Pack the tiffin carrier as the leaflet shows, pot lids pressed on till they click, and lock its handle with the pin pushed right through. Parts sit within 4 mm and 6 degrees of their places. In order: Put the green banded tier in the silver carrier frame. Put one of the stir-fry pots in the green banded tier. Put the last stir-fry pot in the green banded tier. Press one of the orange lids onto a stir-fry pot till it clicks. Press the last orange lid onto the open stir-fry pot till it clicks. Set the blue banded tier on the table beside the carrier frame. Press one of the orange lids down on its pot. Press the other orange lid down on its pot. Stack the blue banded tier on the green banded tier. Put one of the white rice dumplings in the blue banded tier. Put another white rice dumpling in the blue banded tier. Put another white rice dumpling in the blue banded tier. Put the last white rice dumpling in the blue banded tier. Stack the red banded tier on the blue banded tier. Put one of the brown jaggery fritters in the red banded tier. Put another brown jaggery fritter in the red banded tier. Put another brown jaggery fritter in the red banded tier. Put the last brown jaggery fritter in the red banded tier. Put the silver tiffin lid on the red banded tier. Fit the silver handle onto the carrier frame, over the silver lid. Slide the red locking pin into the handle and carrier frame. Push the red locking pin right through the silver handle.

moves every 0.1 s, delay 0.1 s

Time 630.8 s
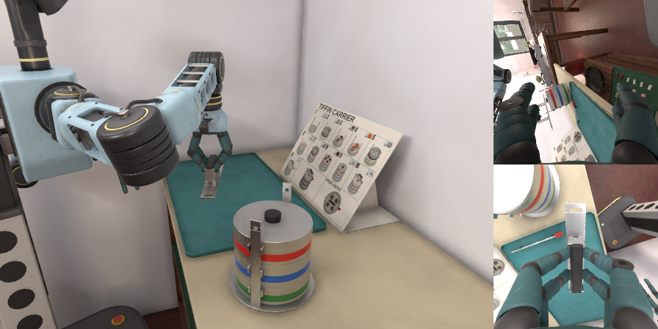C523 R481575437499600501400499505011t519488630i519515630m481515631r481487630e462539366 L408604487538542417499589545112t519566631i519434631m481434631r481566631e322606502

R539475449500517500500
R540479448500517500500e486502488
R540483448499517500500
R540487449499516499500
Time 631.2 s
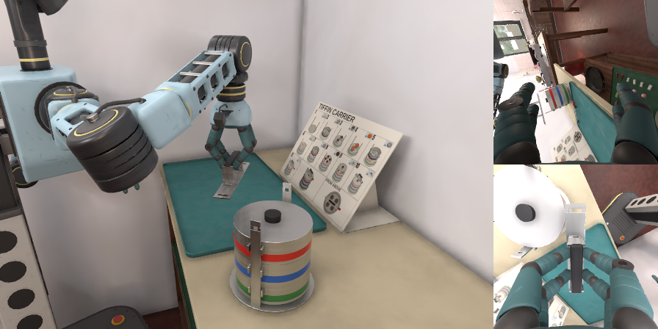C523 R494567421499600502403498524011t519488630i519515630m481515631r481487630e455538361 L408604487538542417499589545112t519566631i519434631m481434631r481566631e322606502

R538490451499515499500
R534494455499513499500
R529496461499510499500
R523498469
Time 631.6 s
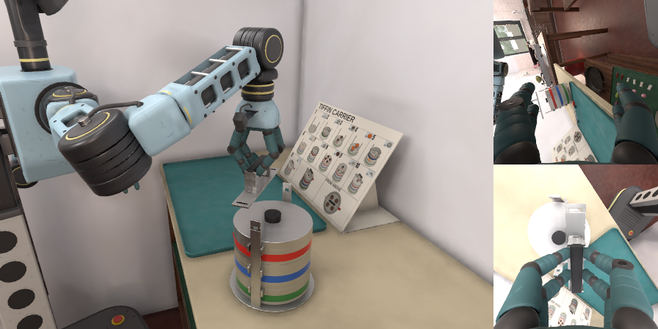C523 R506564405499600502408498539011t519488630i519515630m481515631r481487630e453539359 L408604487538542417499589545112t519566631i519434631m481434631r481566631e322606502

R518498477499503499500
R511499486
R505499493
hold
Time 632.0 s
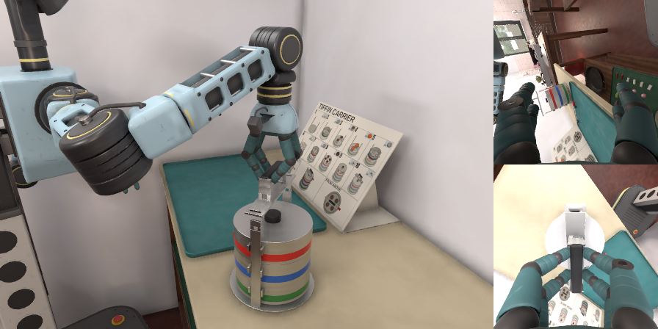C523 R512564398499600502410498543011t519488630i519515630m481515631r481487630e453539359 L408604487538542417499589545112t519566631i519434631m481434631r481566631e322606502

hold
hold
R498503500
R498507500
R498514501500500501500
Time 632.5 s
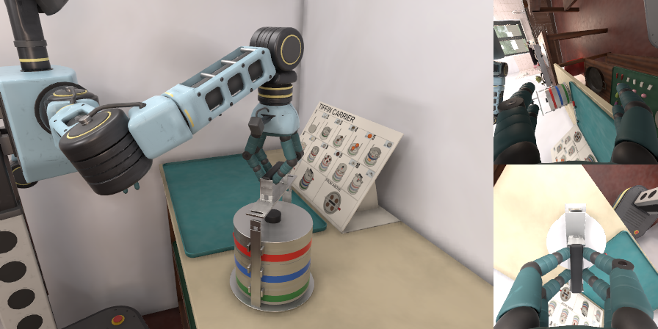C523 R513564397500600501410499543011t519488630i519515630m481515631r481487630e453539359 L408604487538542417499589545112t519566631i519434631m481434631r481566631e322606502

R498518501
R498520500t500525486i500460472m500460471
R498520500
R498516500
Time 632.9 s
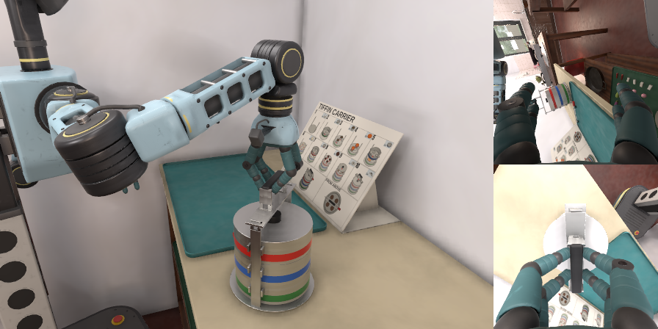C523 R512570398498600501410498543011t519488630i519515630m481515631r481487630e452539358 L408604487538542417499589545112t519566631i519434631m481434631r481566631e322606502

R498511500
R498506500
hold
hold
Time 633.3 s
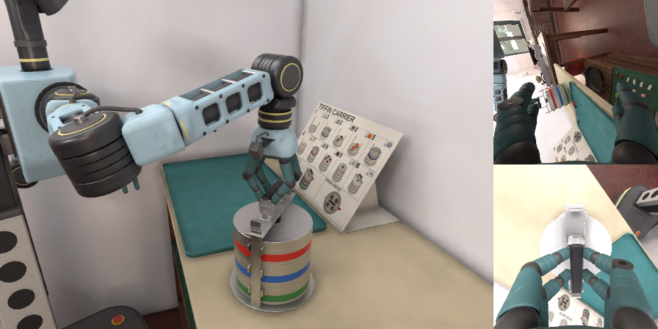C523 R512575397498600501410498543011t519487630i519515630m481515631r481487630e450539357 L408604487538542417499589545112t519566631i519434631m481434631r481566631e322606502

hold
Rt500514494i500477489m500477488r500521489
Rt500501500i500501500m500501500r500501500
Rt500498500i500502500m500502500r500498500
Rt500496500i500504500m500504500r500496500
Rt500492500i500506500m500506500r500492500
Rt500491500i500507500m500507500r500491500
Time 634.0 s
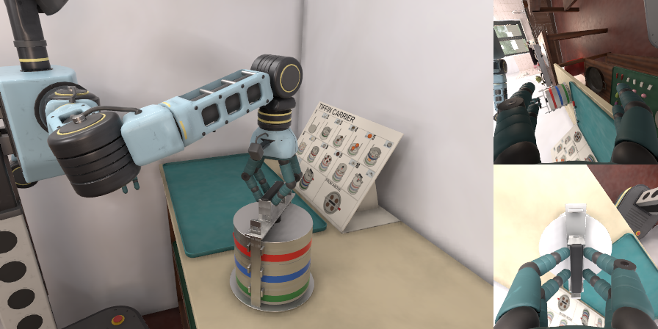C523 R512575398499600501410498543018t519484630i519518631m481518631r481484631e450539357 L408604487538542417499589545112t519566631i519434631m481434631r481566631e322606502

Rt500494500i500504500m500505500r500494500
Rm500502500
R499494501t500500501
R499486502
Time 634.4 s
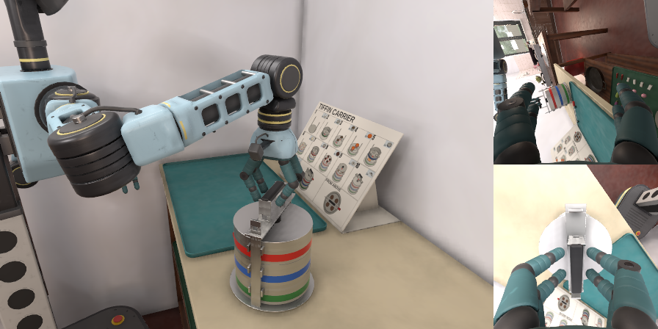C523 R512575397499600501410498543030t519477630i519523631m481523631r481477631e450539357 L408604487538542417499589545112t519566631i519434631m481434631r481566631e322606502

R497477508499501500500
R495470517499503500500
R491475530500509500500t500503499i500497499m500497499r500503499
R487488544500516499500t500506498i500491498m500491498r500509498
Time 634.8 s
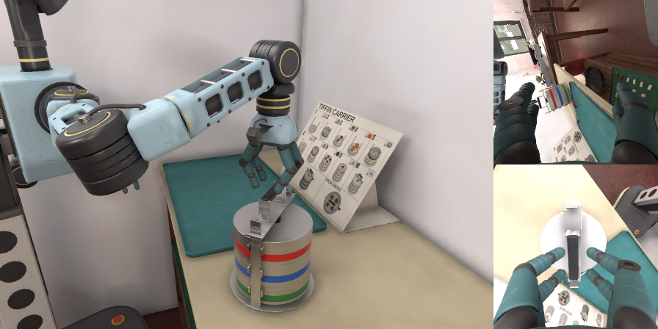C523 R512568401499600501410498544030t519477631i519523631m481523631r481477631e452539359 L408604487538542418499589545112t519566631i519434631m481434631r481566631e322606502

R485507552500522499500t500501500i500499501m500499501r500501501
R484525554499525500500t500498501i500501501m500501501
R485539551500527500500t500497501
R486549547500528500500
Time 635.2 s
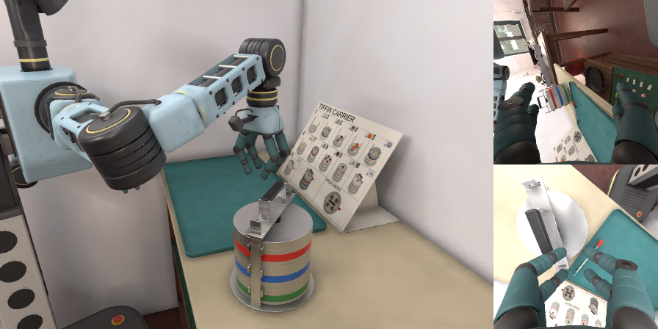C523 R507571417500600500423500564025t519479631i519520631m481521631r481480631e458539363 L408604487538542417499589545112t519566631i519434631m481434631r481566631e322606502

R487554543501528500500
R487557540501528500500i500501500r500499500
R488558537501527500500
R489558533500526500500
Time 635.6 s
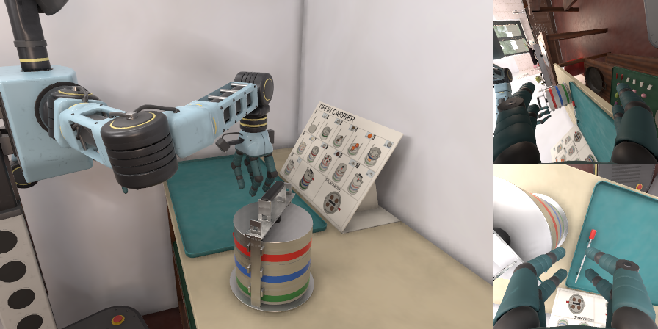C523 R504588431500600500447500585027t519478631i519522631m481522631r481478631e462540366 L408604487538542418499589545112t519566631i519434631m481434631r481566631e322606502

R490555527500521500500e514509514
R492551521500514499500e512508512
R494543514501508499500e508505509
R496534508
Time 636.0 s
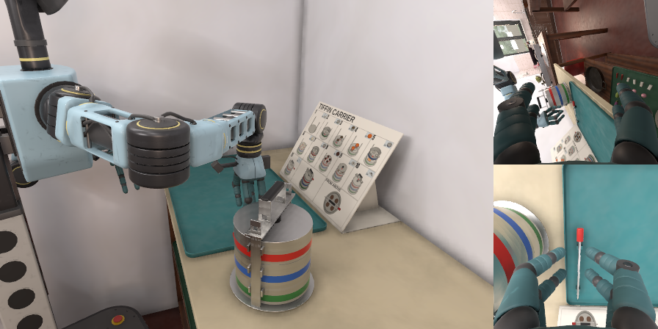C523 R501606439499600499467501594028t519478631i519522631m481522631r481478631e467544371 L408604487538542418499589545112t519566631i519434631m481434631r481566631e322606502

R497523504
hold
R499505500
hold
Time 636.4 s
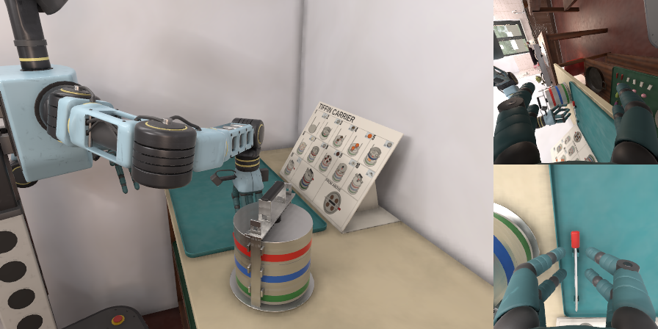C523 R500613441500600500469500595028t519478631i519522631m481522631r481478631e468545373 L408604487538542417499589545112t519566631i519434631m481434631r481566631e321606502

hold
hold
R499509500
R498518501500499500500
R498525500
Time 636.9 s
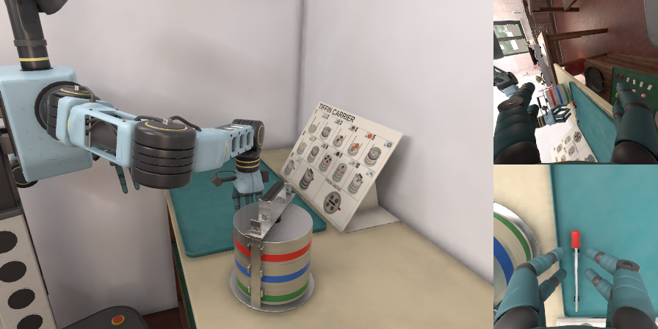C523 R501614441500600500469500595028t519478631i519522631m481522631r481478631e468545373 L408604487538542417499589545112t519566631i519434631m481434631r481566631e322606502

R498525500
R499520500
R499515500
R499508500
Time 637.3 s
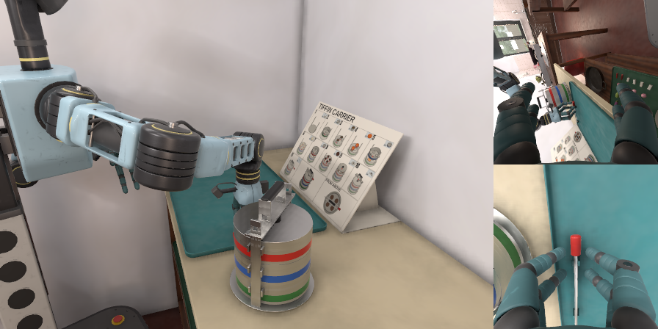C523 R500622441499600500468500595028t519478631i519522631m481522631r481478631e469547374 L408604487538542417499589545112t519566631i519434631m481434631r481566631e321606502

hold
hold
hold
Rt500505500i500495500m500495500r500506500
hold
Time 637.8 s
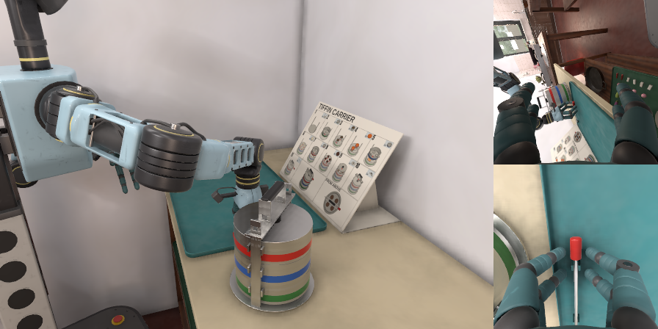C523 R500625441500600500468500595028t519478631i519522631m481522631r481478631e469547375 L408604487538542417499589545112t519566631i519434631m481434631r481566631e321606502

Rt500505500i500495500m500495500
Rt500505500i500495500m500495500r500506500
Rt500505500i500495500m500495500r500506500
Rt500505500i500495500m500495500r500506500
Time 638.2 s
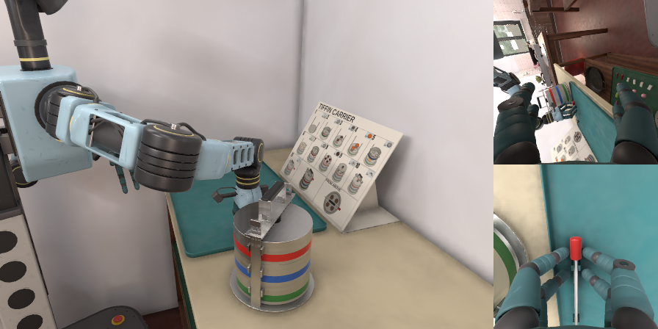C523 R500625441500600500468500595017t519484631i519517631m481517631r481484631e469547375 L408604487538542417499589545112t519566631i519434631m481434631r481566631e321606502

Rt500501500i500499500m500495500r500506500
Rm500495500r500506500
Rt500499500m500495500r500506500
Rm500495500r500501500
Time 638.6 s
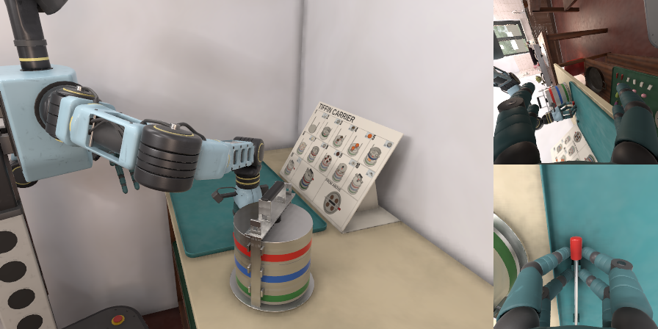C523 R500624441500600500468500595014t519486632i519516632m481511631r481490632e469547375 L408604487538542417499589545112t519566631i519434631m481434631r481566631e321606502

Rt500504498i500494498m500496498r500505497
Rt500508497i500489496m500491495r500510494
Ri500489496m500490495r500512494
Rr500511495
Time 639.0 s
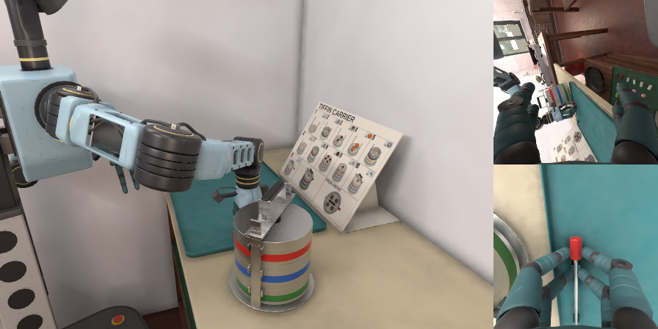C523 R500625441500600500468500595012t519487631i519515631m481510631r481491631e469547375 L408604487538542417499589545112t519566631i519434631m481434631r481566631e322606502

Ri500489496r500510496
hold
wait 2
R498490500
R498479499
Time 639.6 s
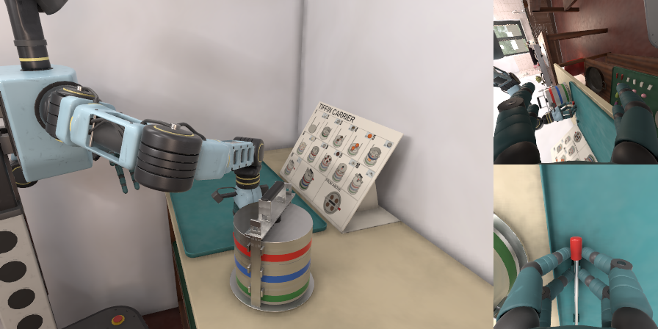C523 R500624441500600500468500595011t519487631i519514631m481509631r481492631e469547375 L408604487538542417499589545112t519566631i519434631m481434631r481566631e321606502

R496465496
R494455491
R490446483500498500500
R486442474500495500500
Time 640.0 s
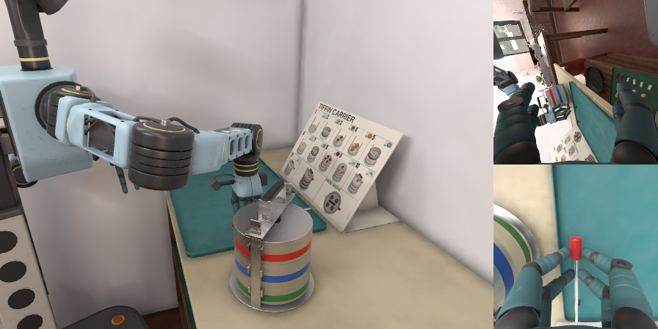C523 R500616440500600500468500595011t519487631i519514631m481509631r481492631e467545372 L408604487538542417499589545112t519566631i519434631m481434631r481566631e321606502

R480442465500491500500
R476445458500488500500
R473451451499486500500e453492466
R471456447499485501500
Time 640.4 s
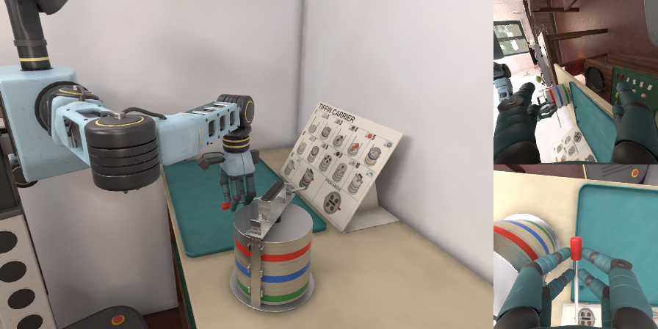C523 R494595428501600501459500591011t519487631i519514631m481509631r481492631e457540362 L408604487538542417499589545112t519566631i519434631m481434631r481566631e321606502

R470460445499484501500
R469462444499484501500
R469463443499484501500
R470464442499484501500e435494485
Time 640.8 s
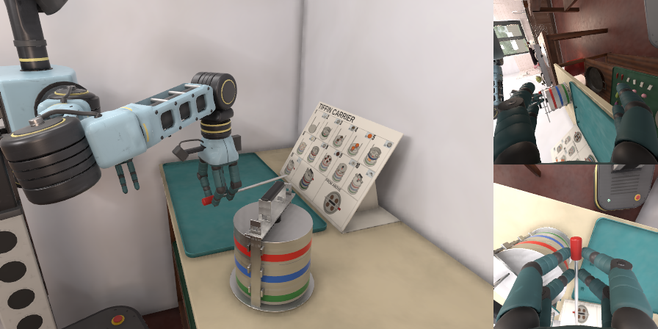C523 R485582410501600501444500583011t519487631i519514631m481509631r481492631e439538352 L408604486538542417499589545112t519566631i519434631m481434631r481566631e322606502

R473466440499484501500e435487491
R477468437499484501500
R482471434499484501500
R488475431499484501500
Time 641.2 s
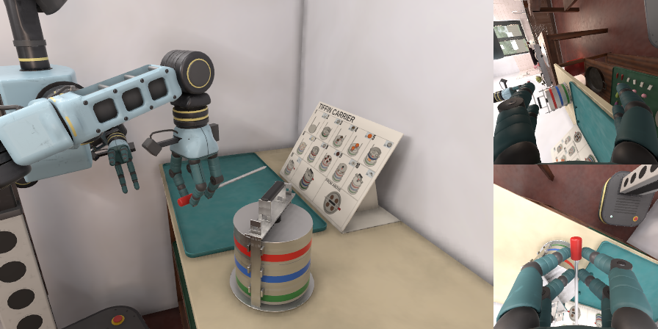C523 R477571390501600501430500571011t519487631i519514631m481509631r481492631e418536348 L408604487538542417499589545112t519566631i519434631m481434631r481566631e322606502

R495481429499484501500
R502486428499484501500
R508493428499484500500e490491502
R513499428499484500500
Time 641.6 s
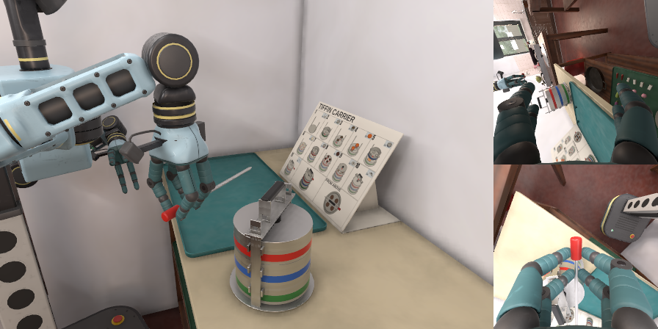C523 R476565367500600502418499558011t519487631i519514631m481509631r481492631e407536348 L408604486538542417499589545112t519566631i519434631m481434631r481566631e322606502

R516508431499486500500
R516516435498489499500
R513526448498493499500
R510532461i500488495r500509496
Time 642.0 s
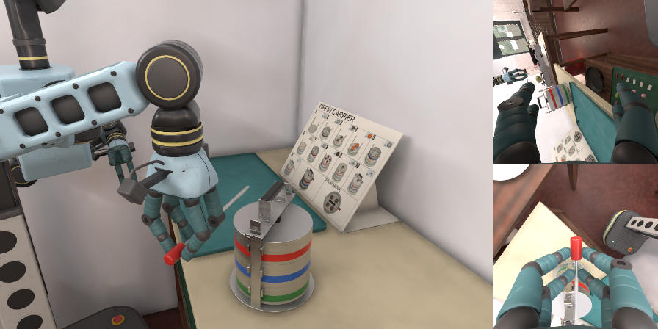C523 R481568345500600502411499545011t519487631i519514631m481509631r481492631e407534348 L408604486538542418499589545112t519566631i519434631m481434631r481566631e321605502

R505532476e503510499
R503528488
R501518495
R500509499
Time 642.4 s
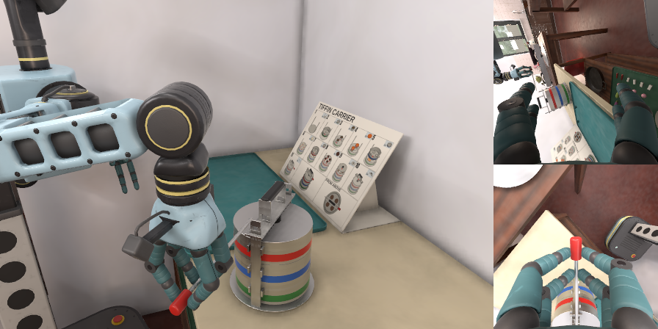C523 R483578337500600501410499543011t519487631i519514631m481509631r481492631e409536348 L408604486538542418499589545112t519566631i519434631m481434631r481566631e321605502

hold
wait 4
R500500501
hold
hold
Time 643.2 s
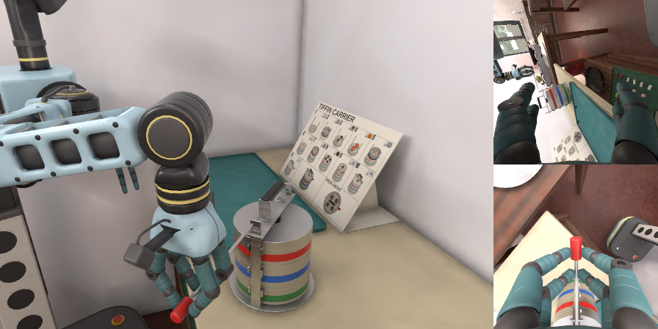C523 R483580337500600501410500543011t519487631i519514631m481509631r481492631e408537348 L408604486538542418499589545112t519566631i519434631m481434631r481566631e321606502

R500499501
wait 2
R500500501
R500503501
R499505501499500501500
R499506501
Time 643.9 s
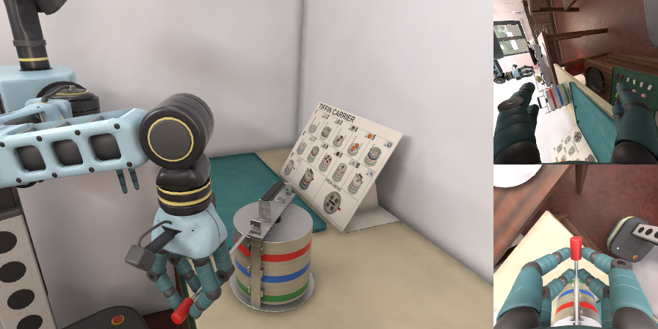C523 R483580337500600501410500543011t519487631i519514631m481509631r481492631e409537348 L408604486538542418499589545112t519566631i519434631m481434631r481566631e321606502

R499506502
R500506502r500508497
R500504503499500500500
R501502504
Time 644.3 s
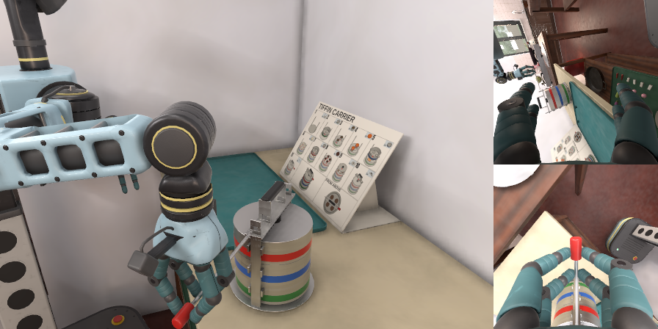C523 R483583337499600500410499543011t519487631i519514631m481509631r481492631e409537348 L408604486538542418499589545112t519566631i519434631m481434631r481566631e321606502

R501500505
R502499506
R502499507
R503499507
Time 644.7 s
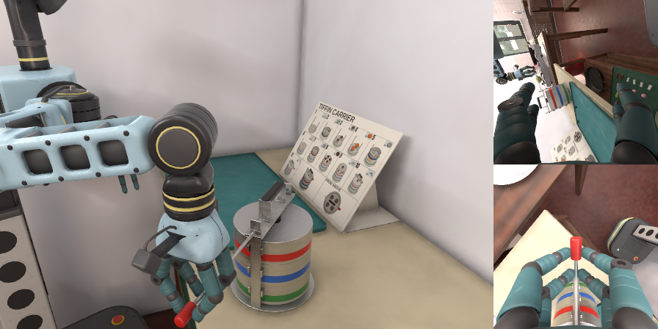C523 R484583338499600499410500543011t519487631i519514631m481509631r481491631e409537348 L408604486538542418499589545112t519566631i519434631m481434631r481566631e321606502

R503499507
R503499507
R503499508
R502499507
